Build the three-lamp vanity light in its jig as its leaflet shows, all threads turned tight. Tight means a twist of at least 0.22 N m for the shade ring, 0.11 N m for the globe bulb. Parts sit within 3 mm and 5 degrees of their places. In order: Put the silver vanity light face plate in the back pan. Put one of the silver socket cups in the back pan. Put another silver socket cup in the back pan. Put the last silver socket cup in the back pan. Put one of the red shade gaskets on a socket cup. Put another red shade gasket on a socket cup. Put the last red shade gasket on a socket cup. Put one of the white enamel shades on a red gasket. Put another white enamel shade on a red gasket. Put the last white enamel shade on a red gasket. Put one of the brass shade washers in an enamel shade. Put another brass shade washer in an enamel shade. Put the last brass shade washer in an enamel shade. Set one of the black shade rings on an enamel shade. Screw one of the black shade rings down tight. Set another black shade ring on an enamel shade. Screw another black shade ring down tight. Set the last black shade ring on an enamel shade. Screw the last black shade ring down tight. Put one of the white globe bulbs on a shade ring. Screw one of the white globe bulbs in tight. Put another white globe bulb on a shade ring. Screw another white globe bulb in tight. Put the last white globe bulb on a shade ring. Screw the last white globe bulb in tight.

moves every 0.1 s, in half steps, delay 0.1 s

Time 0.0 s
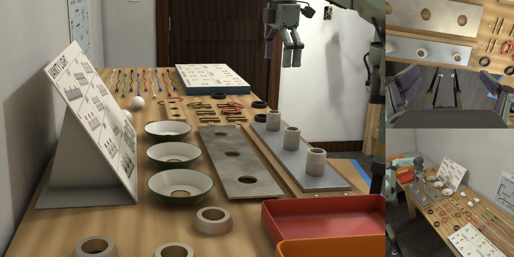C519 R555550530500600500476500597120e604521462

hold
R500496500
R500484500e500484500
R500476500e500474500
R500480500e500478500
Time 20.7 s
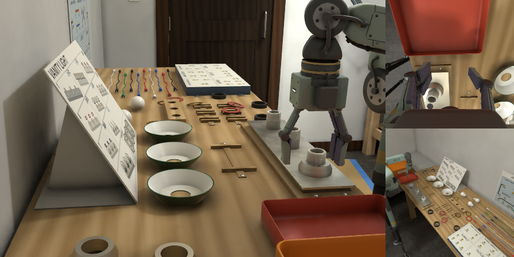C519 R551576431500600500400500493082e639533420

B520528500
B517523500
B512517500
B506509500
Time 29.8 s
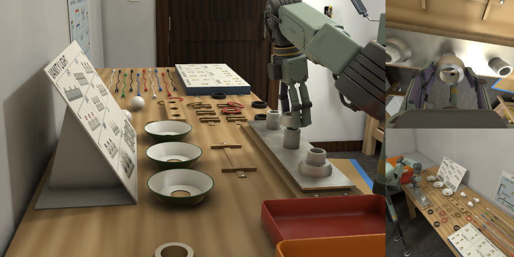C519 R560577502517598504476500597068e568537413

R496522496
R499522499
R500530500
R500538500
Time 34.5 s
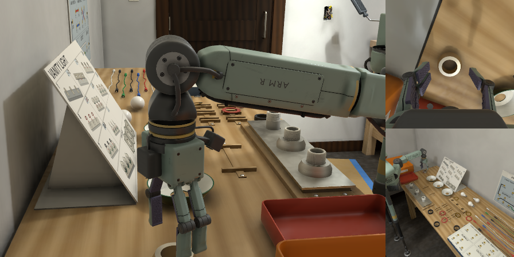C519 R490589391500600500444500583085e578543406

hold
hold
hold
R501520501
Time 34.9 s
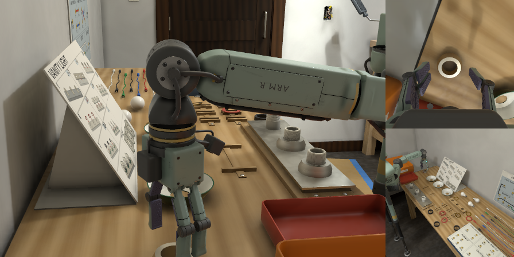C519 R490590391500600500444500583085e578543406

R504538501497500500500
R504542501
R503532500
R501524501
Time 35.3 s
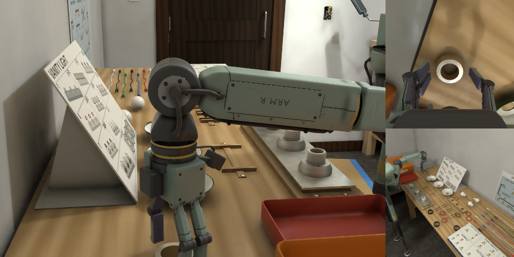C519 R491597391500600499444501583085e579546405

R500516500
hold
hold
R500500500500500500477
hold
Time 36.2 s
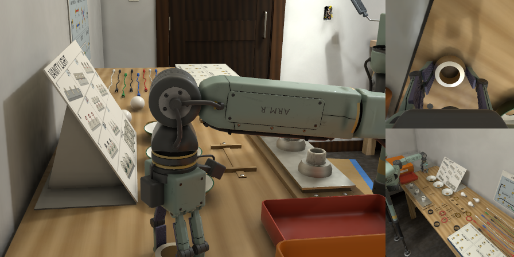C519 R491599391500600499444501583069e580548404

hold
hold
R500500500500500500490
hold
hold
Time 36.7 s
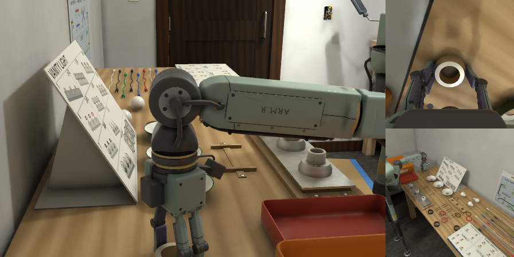C519 R491599391500600499444501583069e580548404

hold
hold
R506474511
R513450529
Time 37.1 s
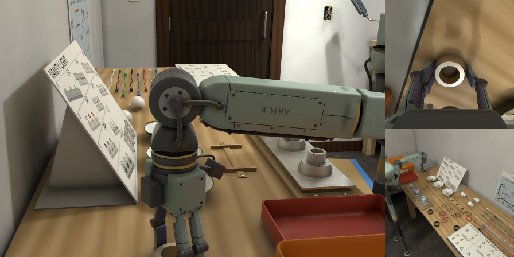C519 R491599391500600499444501583068e580548404

R527446564
R541458594
R548468609
R551472612
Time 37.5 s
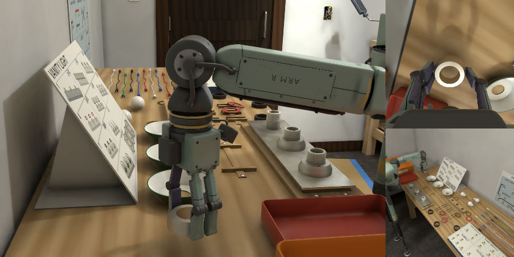C519 R497589406499600498444501583068e586542403

R551474615
R551478615
R550480616
R550482616
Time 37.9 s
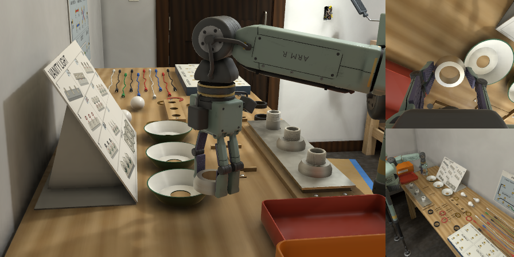C519 R508584431499600498444501583068e593538402

R550484616
R551484615
R551484618e486468514
R551484618
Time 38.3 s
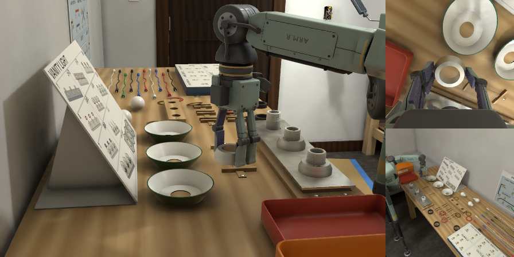C519 R519580455499600498444501583068e593533404

R550484616
R550484619504500498500
R551484620e437494526
R550484616e430492533
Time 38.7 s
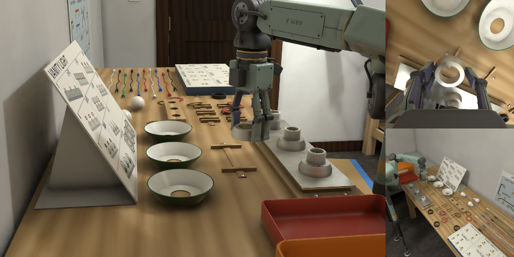C519 R530577480499600498444501583068e587525409

R551486618e416496542
R550488616501500499500e409496552
R551492620e398500566
R550494616e399502577
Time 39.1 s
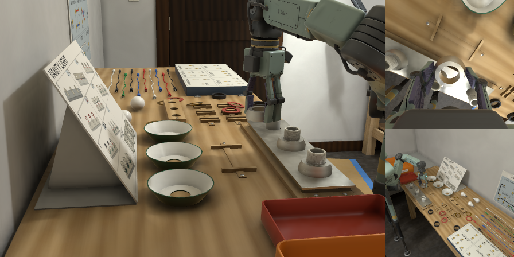C519 R541574504499600499444501583068e570524417

R548494609e406500584
R545496604e416498591
R539498592e427502588
R533500578e437512581
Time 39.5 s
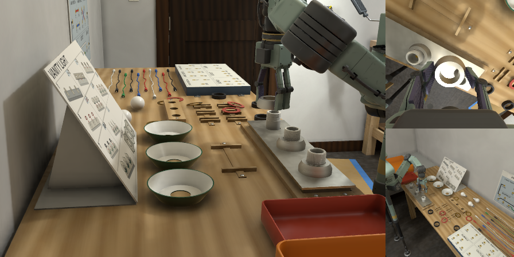C519 R551573527500600499444501583068e550523435

R524506562e448522566
R515516545e464516549
R506520525
R500518508
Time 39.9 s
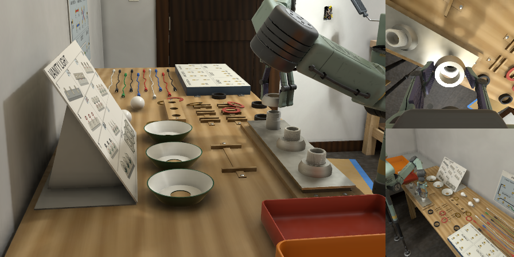C519 R556575539500600499444501583068e539526450

R499512501
R500506500
R500502500
hold
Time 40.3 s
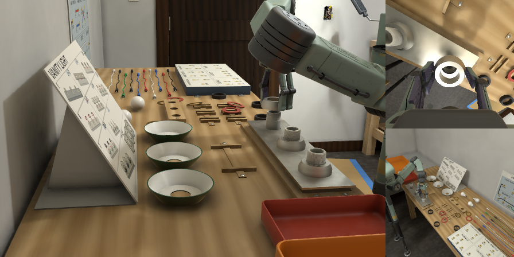C519 R556578539500600499444500583068e538526451

hold
R501510499
R501520499
R501522499
R500522500
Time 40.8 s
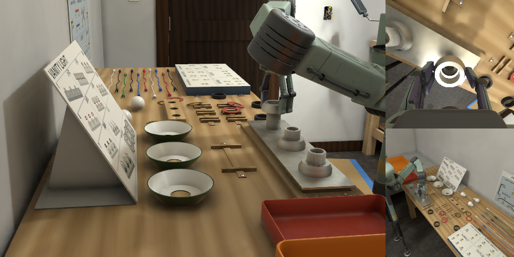C519 R556581539500600499444500583068e538527451

R500530500
R500540500
R500540500
R500536500
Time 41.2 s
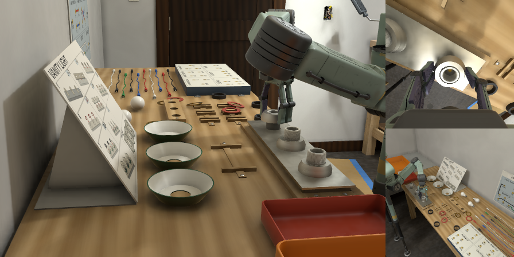C519 R556588539500600499444501583068e537530451

R500526500
R500514500
R500506500
hold
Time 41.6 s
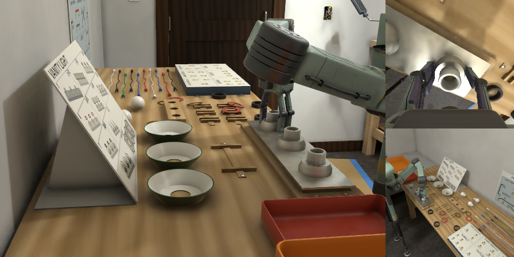C519 R556593539500600499444501583068e536532451

hold
R500500500500500500514
hold
hold
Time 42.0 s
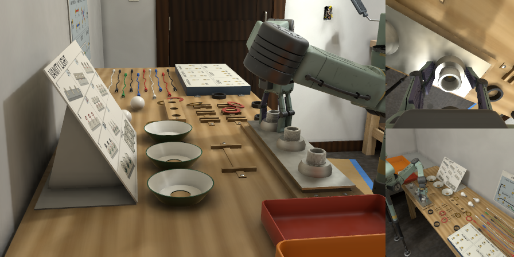C519 R556593539500600499444500583072e536532451

hold
hold
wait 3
R499470501
R497440509500502500485
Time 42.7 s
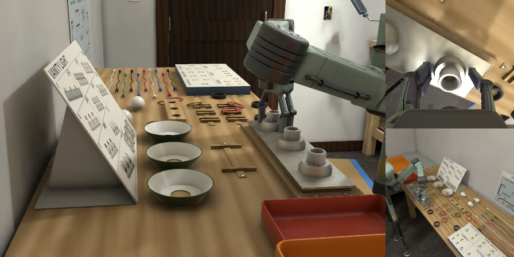C519 R556593539500600499444500583083e536532451

R495422534500506503500
R490422562499514504500
R487440589499520507500
R483466608499524510500e468502621
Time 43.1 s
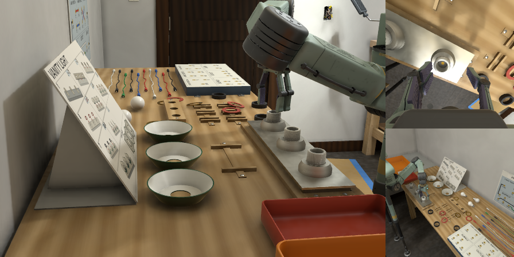C519 R555578546498600499448500586072e536525458

R480492616497526509500e466520631
R480512619497526509500e480514625
R482522618499526510500
R480526619497526511500
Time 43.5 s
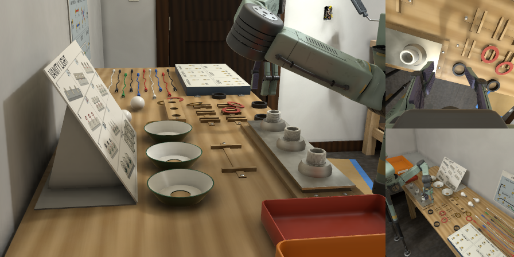C519 R551574570492600498465499594067e531526485

R479528618497526511500
R480528616499526510500
R481526607499524510500
R483524599499522510500
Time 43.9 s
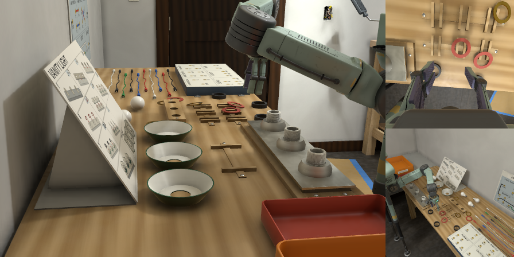C519 R547580595485599497483500599067e533528509

R485522588500520508500
R486524575500518506500
R487528551500514506500
R488532533
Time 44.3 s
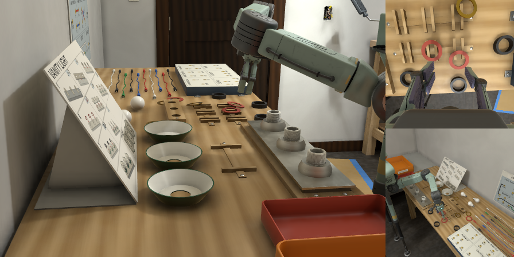C519 R544584614480598498498501600067e538531526

R489528517500504503500
R493520507
R496512502
R499506499
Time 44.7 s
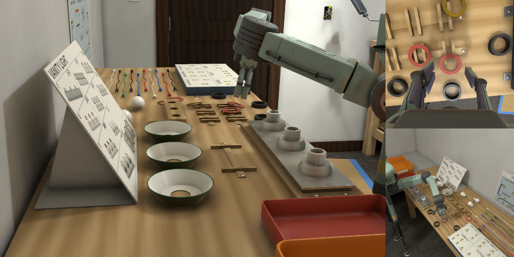C519 R542590618478598498502502600067e539534530

R500502500
hold
hold
hold
R496520502
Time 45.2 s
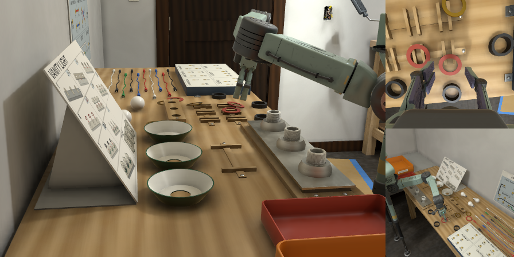C519 R542590618478598499502502600067e539535530

R493538502
R493540502
R494526500
R497512500
